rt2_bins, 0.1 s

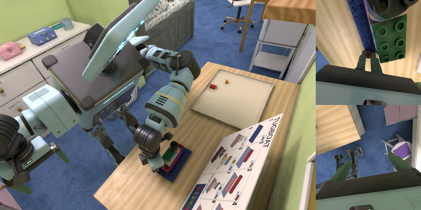R 301 -378 224, 0 0 -100, 0 -100 0, 110. L 462 -104 30, 0 0 -100, 92 -40 0, 14. Base. Camera 742 -291 718, -52 47 -71, 75 66 -11

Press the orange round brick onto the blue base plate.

0 128 128 128 128 128 128 0 128 128 128 128 128 128 255 128 128 128
